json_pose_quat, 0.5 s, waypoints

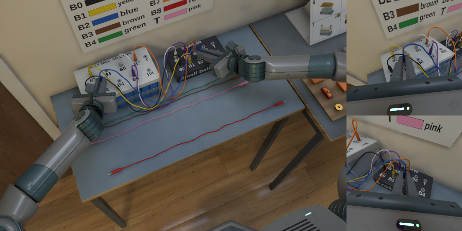R 787 -163 95, 81 30 -50, 35 -94 0, 9. L 777 221 157, 81 -30 -50, -34 -94 0, 9. Base. Camera 120 213 1101, 42 -16 -89, -40 -92 -3
{"right": {"position": [0.787, -0.163, 0.095], "rotation": [0.087, -0.852, -0.152, -0.493], "gripper": 0.009}, "left": {"position": [0.777, 0.221, 0.157], "rotation": [0.087, 0.854, -0.150, 0.491], "gripper": 0.009}, "base": [0.000, 0.000, 0.000]}

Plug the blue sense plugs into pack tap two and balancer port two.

{"right": {"position": [0.787, -0.163, 0.073], "rotation": [0.086, -0.854, -0.153, -0.489], "gripper": 0.000}, "left": {"position": [0.777, 0.221, 0.135], "rotation": [0.087, 0.857, -0.150, 0.486], "gripper": 0.000}}
